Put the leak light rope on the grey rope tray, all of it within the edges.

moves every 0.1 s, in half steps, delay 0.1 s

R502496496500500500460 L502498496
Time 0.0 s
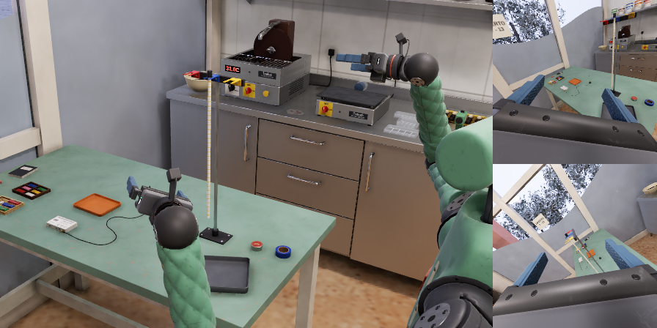C524 R575589643416507554552539576110e675679675 L454642539467507594587541527110e505755461

R497496497500500497460
R489498499499500496460
R476498502498498491460
R467498504498498488474
R460498505497498487500e556426492
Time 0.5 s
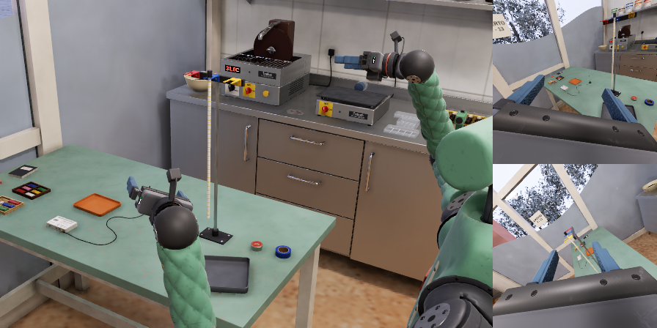C524 R570590644416513553554536576048e681671674 L454642539467507594587541527110e505755461

R464500507497498487500e537438495
R470498507497498490500 L502496496
R468500506497498490500
R465500505497498490500e415524519
R467500504498498491500 L499498498
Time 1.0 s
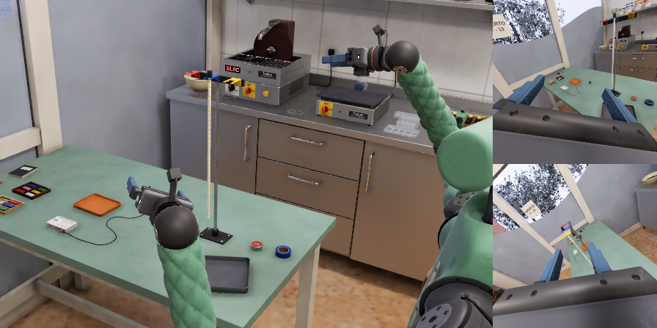C524 R561590647417523551556533576048e675665676 L454642540467507594587541527110e505755461

R471498503498498491500
R463496505498498488500
R435498513496498480500 L505496493
R406502519494496474500
R391504523493496470500
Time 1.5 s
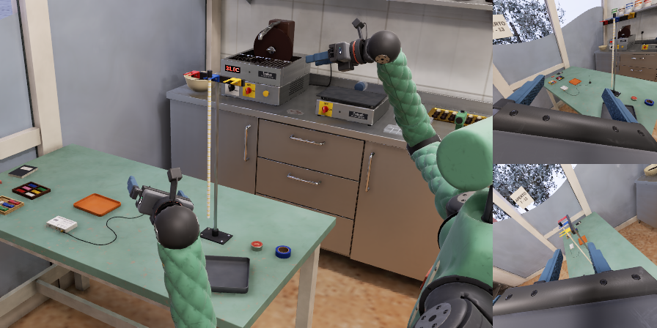C524 R546591651420537548559527576048e650665678 L454642539467507594587541528110e505755460

R396504525494496471500 L499498498
R401502523494496471500e411466494 Le500500503
R404500523494496471500e430450491
R407498523492496472500e433446488 L506494495
R404500523492496472500e433446486
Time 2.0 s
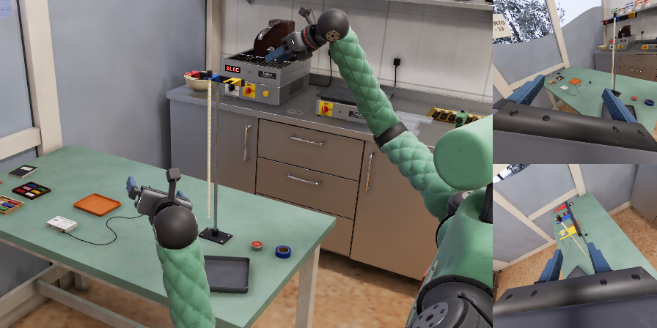C524 R519593658432560542562516577048e627654677 L454642539467507594587541527110e505755460

R400502524494496471500e432438481
R398500525494496471500e435432479
R404500526492496472500e434430474
R413500524492496472500e439428470
R432498518494496477500e444440471
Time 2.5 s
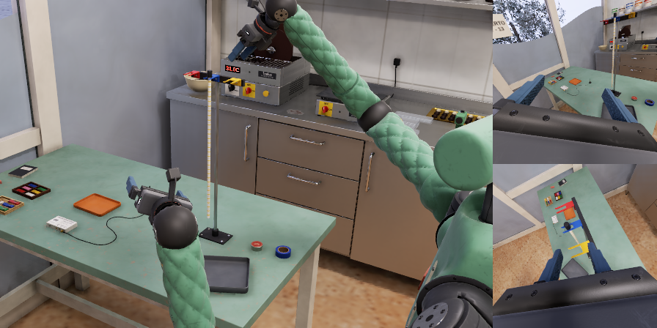C524 R494594665449579535561505579048e611635671 L454642539467507594587541527110e505755461

R446496514495498481500e451450473
R465496508498498488500e468464480
R481498503499498493500e478478487
R496496501
hold
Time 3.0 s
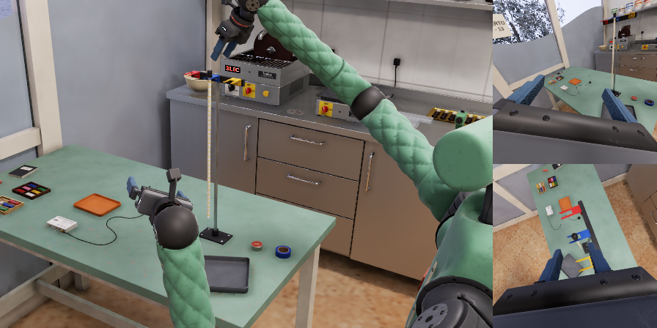C524 R485594668458585532560500580048e605626666 L454642539467507594587541527110e505755461

hold
R500498494
R499500496
R496504498
R491512505
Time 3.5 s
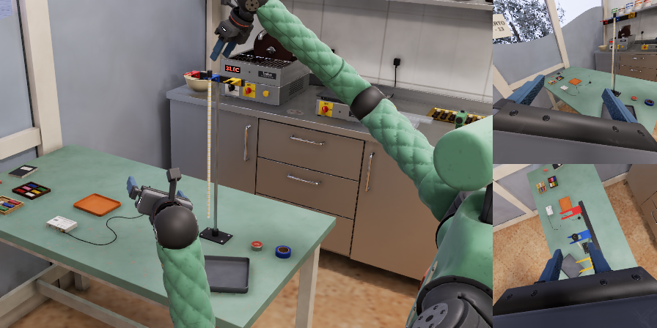C524 R484595668458585532560500580048e605626667 L454642539467507594587541527110e505755461

R484526509
R478536514500502500500
R476540515
R478538514
R482532510
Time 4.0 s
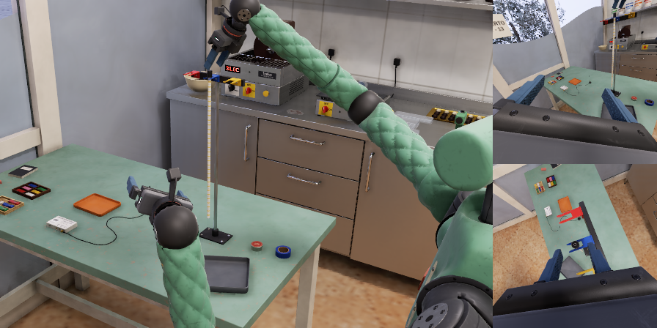C524 R479605672458585532561500579048e604631667 L454642540467507594587541527110e505755461

R487524506
R490518503
R494512502
hold
hold
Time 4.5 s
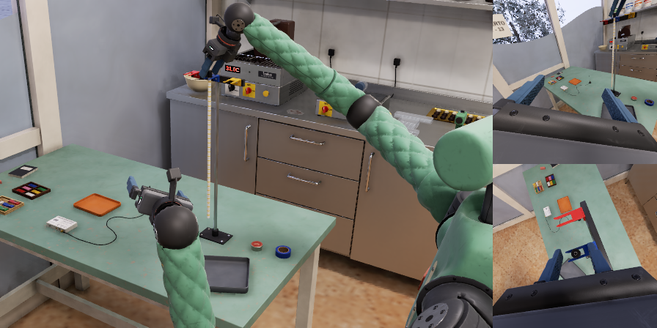C524 R476610674458585532561500579048e603634668 L454642539467507594587541527110e505755461

R502494496501500502460
R502494496501500502460
R502496496500500500460
hold
hold
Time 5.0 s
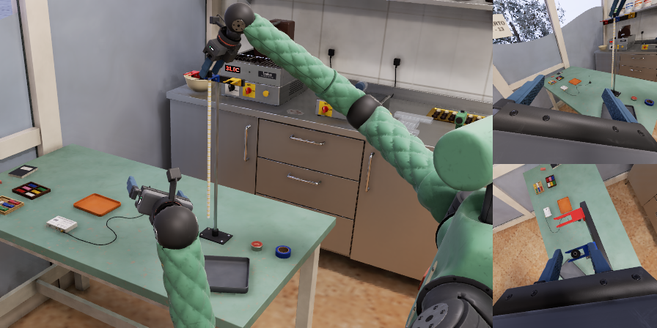C524 R476610674458585532561500579048e603634668 L454642539467507594587541527110e505755461

hold
hold
R503496495500500500470
hold
hold
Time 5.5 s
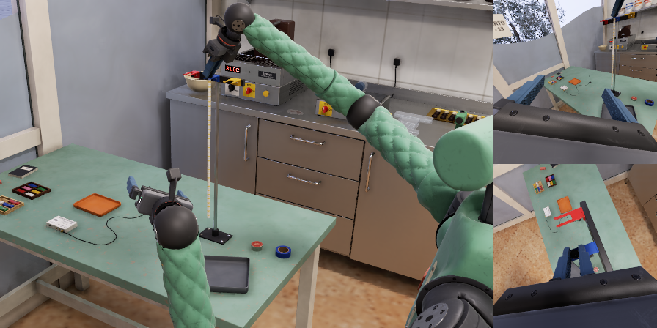C524 R476610674458585532561500579015e603634668 L454642539467507594587541527110e505755461

hold
hold
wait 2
R500492494
R502490493
hold
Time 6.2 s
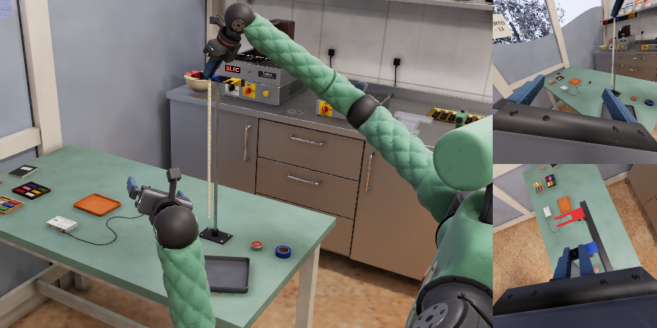C524 R476609674458585532561500579015e603633668 L454642539467507594587541527110e505755461

hold
hold
hold
R501492492
R499488490
R494486484
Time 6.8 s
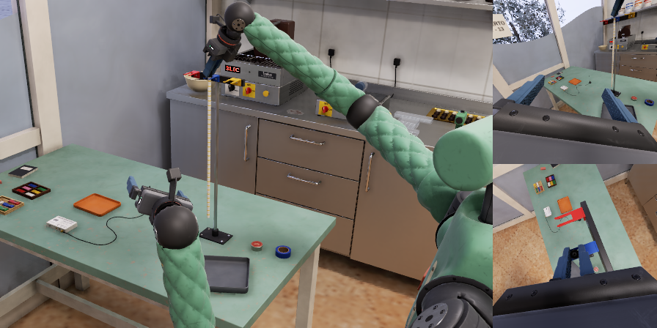C524 R476609673458585532561500579015e603633667 L454642539467507594587541527110e505755461

R491488476
R486490468500504500500e470492486
R485494460498512504500e471496488
R490494456497520505500e471498488
R497498456496524508500e477502491
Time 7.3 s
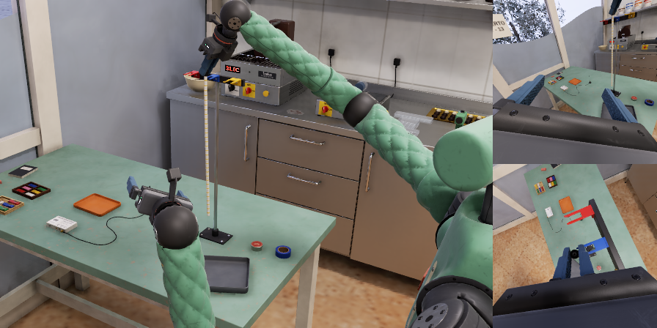C524 R473607667458584534565502576015e599631665 L454642539467507594587541527110e505755461

R504500452496528508500
R513506450495528507500
R522510448494528508500e493504498
R532514447495530509500e511484501
R543516451496528508500e534472506
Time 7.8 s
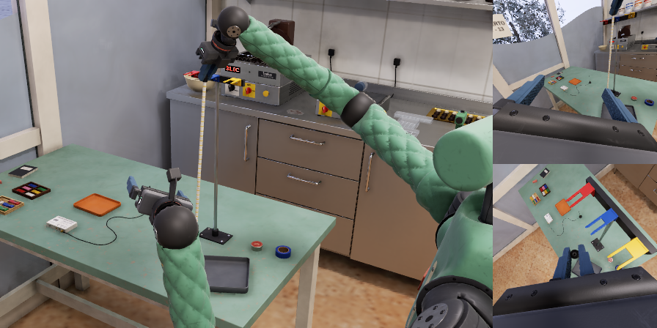C524 R475610655461583540581510557015e600630665 L454642539467507594587541527110e505755461

R557518452495528507500e538476508
R569522458494528508500e546480511
R574524461494528508500e556474511
R577524467494528508500e555476509
R577524467494530508500e550480507
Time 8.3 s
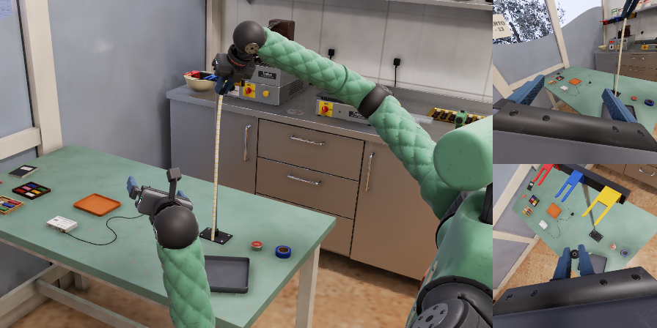C524 R491616645466582547592519534015e615622668 L454642539467507594587541527110e505755461

R568524469494530508500e547474503
R562524471495528507500e543468498
R553522476494528505500e531480500 L500498494
R547520479494528508500e522484498
R538518483494530508500e517480496
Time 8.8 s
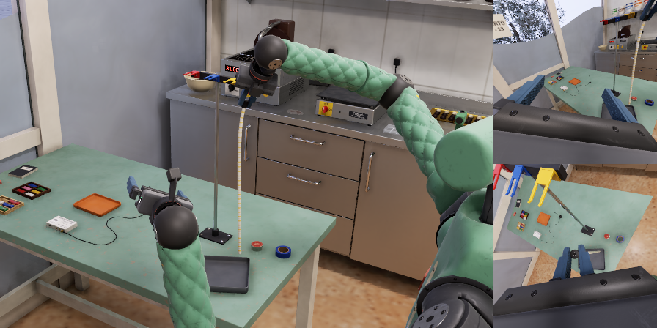C524 R507623638473582551596527508015e628616669 L454642539467507594587541527110e505755461

R531512487495528507500e512476493
R521506488497522505500e504478492
R514502491498516504500e499484493
R508500494e495492497
R503498495498504501500e490498498
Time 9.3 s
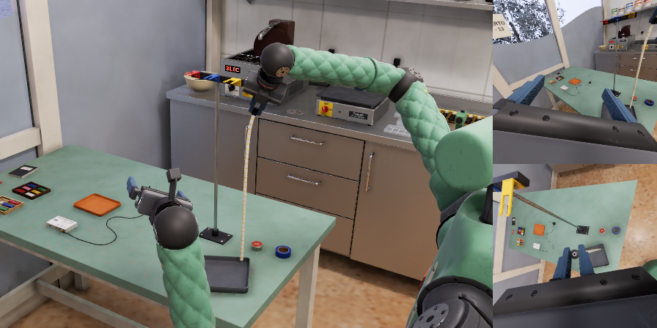C524 R513626637479582553594532488015e632610667 L454642539467507594587541527110e505755461

hold
hold
hold
hold
hold
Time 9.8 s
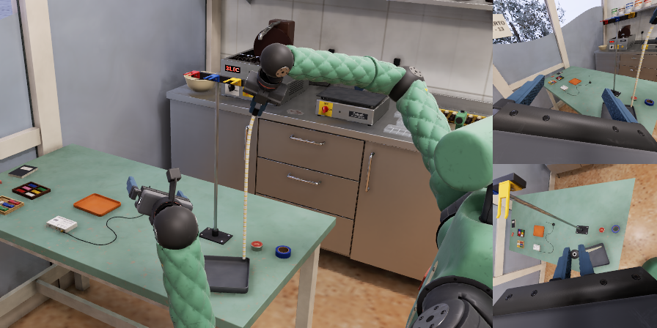C524 R513627636479583552594532487015e632610667 L454642539467507594587541527110e505755461

hold
hold
hold
R506502498
R509510498501504502500
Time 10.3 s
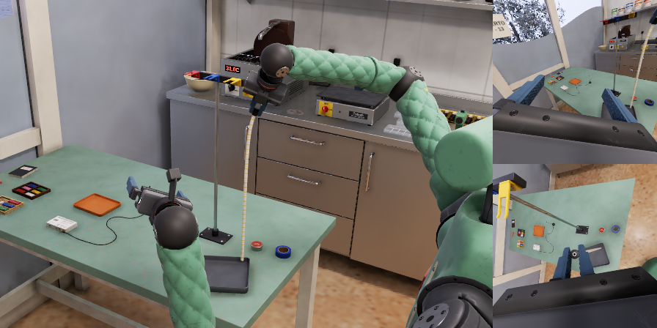C524 R513627636479583552594532487015e632610668 L454642539467507594587541527110e505755461

R512520490500508503500
R510526478500510503500
R504524468500510503500e485490494
R495520460500510503500e480470485
R484512453500508503500e466468481
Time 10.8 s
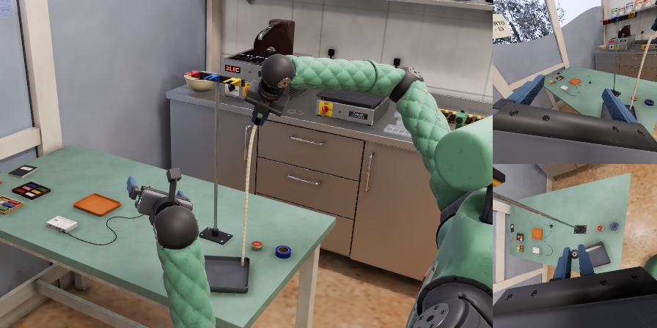C524 R514634631481582554592534480015e631608666 L454642539467507594587541527110e505755461

R473510452498506501500e449480483
R466512453498506501500e444478479
R463518456498506501500e447464471
R467528460498506501500e450472474
R469544466498506501500e447492484
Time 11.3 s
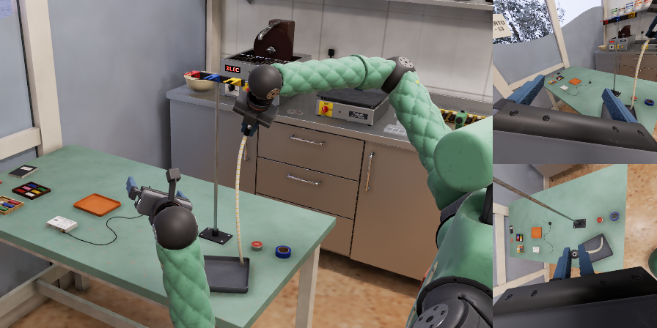C524 R506639621484582554590535474015e620600661 L454642539467507594587541527110e505755461

R474564475498506501500e449516496 L503496497
R479580484498508504500e453528500
R484586493497512505500e459534503
R487584497497516505500e463534505
R493582504496520508500
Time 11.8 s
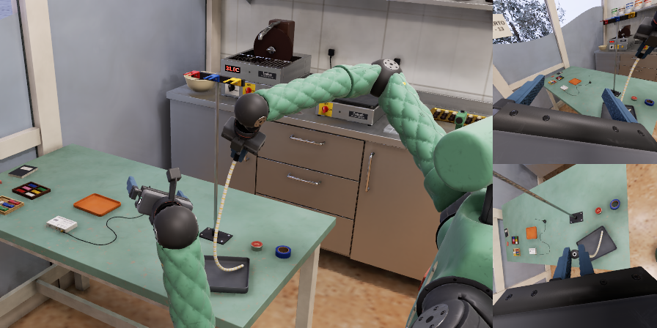C524 R500659618486583554586537465015e611605661 L454642540467507594587541527110e505755461

R496588511496524511500
R501586517494528515500
R505590522493536516500e483548514
R509586526493542519500e487546513
R512582527492546522500e492550515
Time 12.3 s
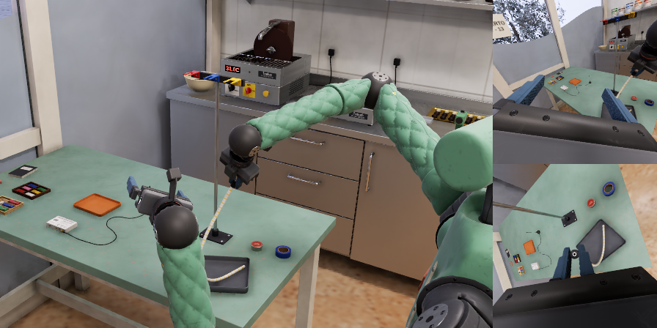C524 R500683623491584553567545440015e609616664 L454642540467507594587541527110e505755461

R515582527492548525500e500556518 L500498494
R519582526491550526500e501558517
R521580516491548526500e503556516
R524576504491548526500e504558517
R525574489491544526500e500568516
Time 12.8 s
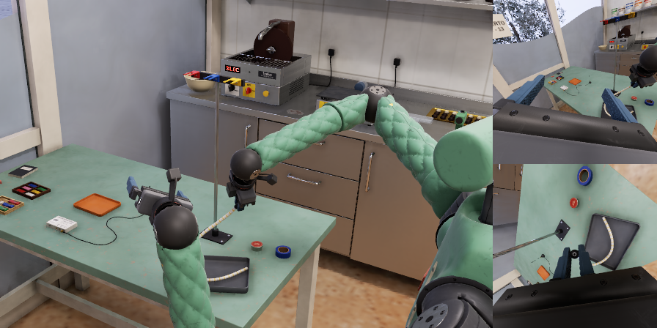C524 R505704629494587549524549416015e612630669 L454642539467507594587541527110e505755461

R523572478491538526500
R523570468491534526500
R521566459491530526500
R517564449489528525500
R516564445490526522500e479540500
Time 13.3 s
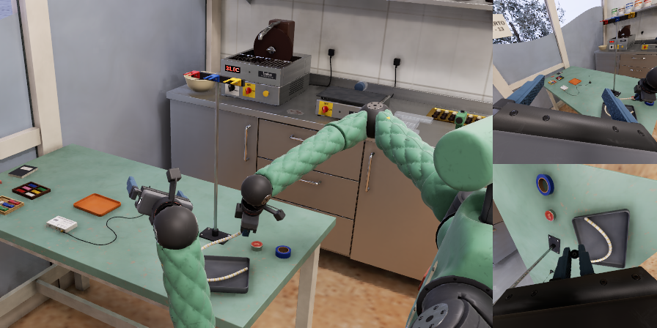C524 R510723621488589544486543411015e613643672 L454642539467507594587541527110e505755461

R512562440490526522500
R511558441491522521500
R509552443491520521500
R508548447491518518500
R507542455491520518500e478538495
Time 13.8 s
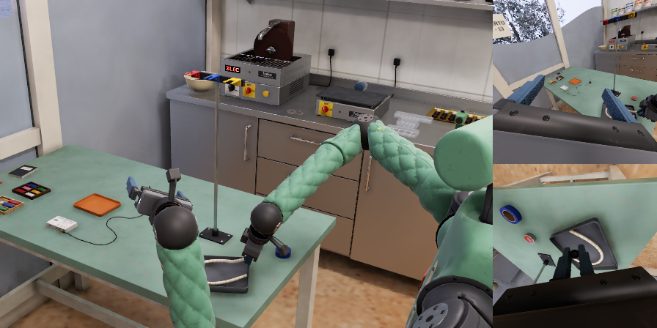C524 R513739607480589540461530413015e607654672 L454642539467507594587541527110e505755461

R504538465491522518500e479534494
R498534478490528522500e490536498
R489528493489536525500
R481526511489550527500
R472520526490562532500
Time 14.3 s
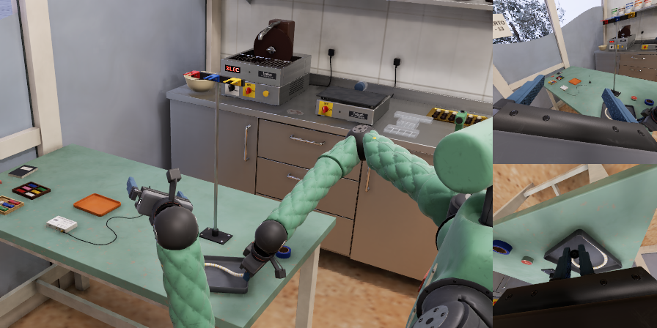C524 R511748603474588539432512427015e605663671 L454642539467507594587541527110e504755461

R470522533492562530500e491542495
R472520532493556529500e486530493
R480518522495536519500e489526493
R491520511499518511500e488528492
R497516503501506504500e491520495
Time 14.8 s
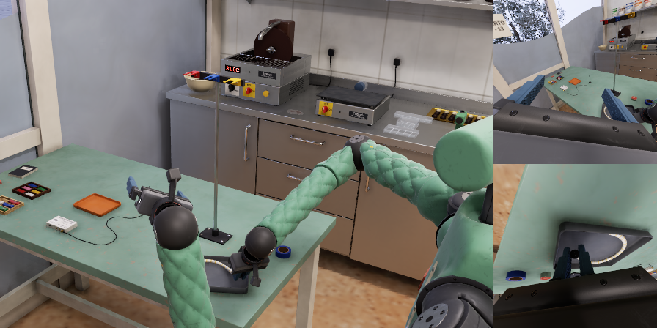C524 R505754610474586545408493460015e604670671 L454642539467507594587541527110e505755461

R502514499e486510493
Re491506495
R500500497500500500500
hold
hold
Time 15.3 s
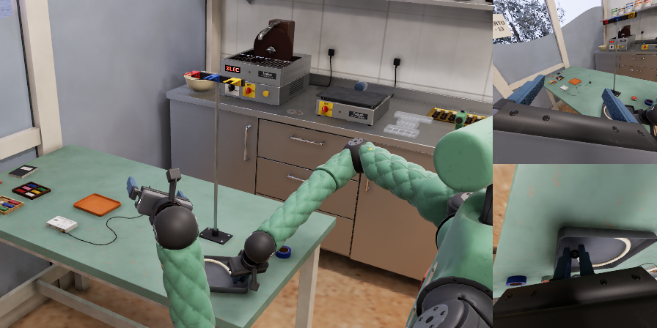C524 R504756610474585545408493461015e604672670 L454642539467507594587541527110e505755461

hold
hold
hold
R500498500
hold
hold
hold
R502496499500500500514
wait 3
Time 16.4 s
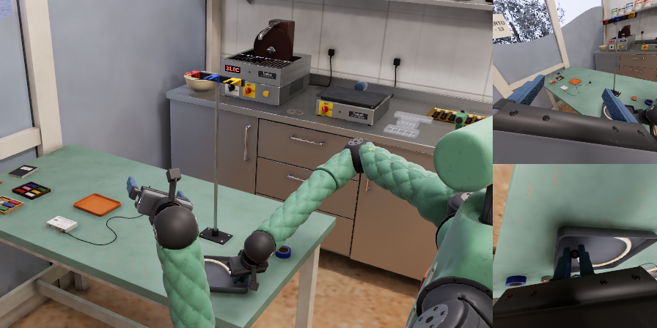C524 R504756611474585545408493461026e604672670 L454642539467507594587541527110e505755461

hold
hold
R502492496
R503484495
R504468492
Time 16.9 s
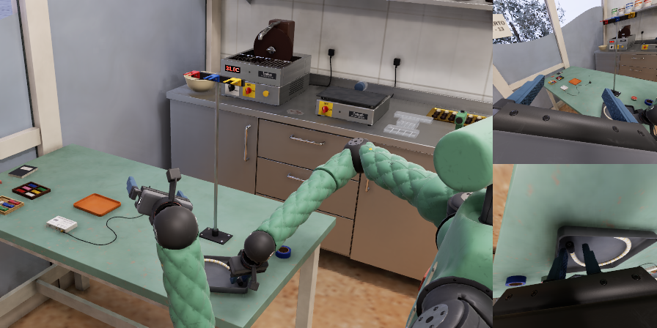C524 R504756610474585545408493461029e604671671 L454642539467507594587541527110e505755461

R505452488
R510440484e493474498
R512430480
R514422473
R519414466
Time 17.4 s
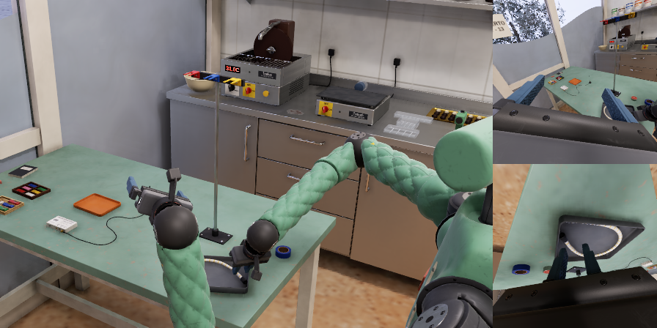C524 R506742607474585545408493461029e605665671 L454642539467507594587541527110e505755461

R520414465e487466497
R517422467e486466496 Le506500500
R514440473e489474496
R510462481
R505478491
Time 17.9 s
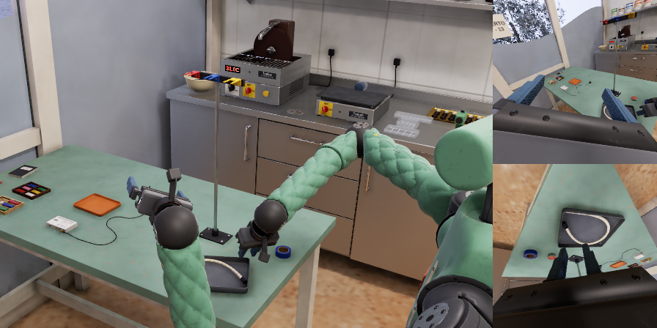C524 R511724600474585545408493461029e604657671 L454642539467507594587541527110e505756461

hold
hold
hold
hold
hold
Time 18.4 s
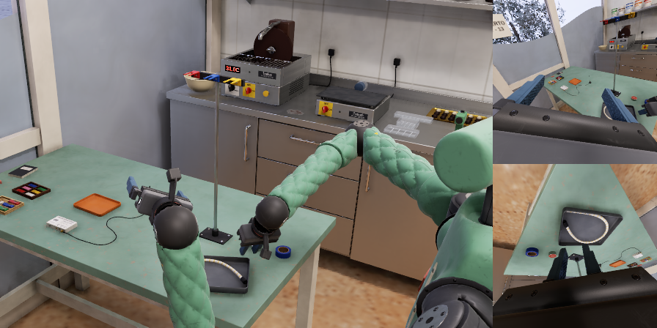C524 R511722599474585545408493461029e604657671 L454642539467507594587541527110e504755461

hold
hold
hold
hold
hold
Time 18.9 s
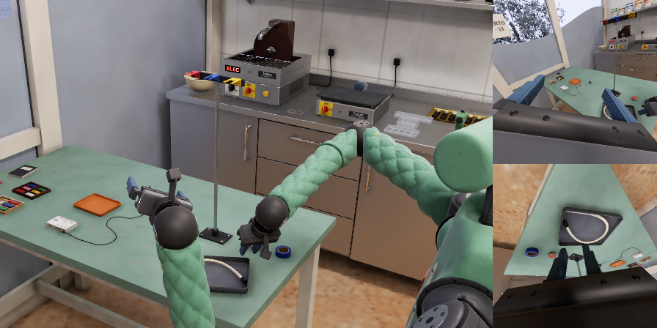C524 R511722599474585545408493461029e604657671 L454642539467507594587541527110e504755461

done
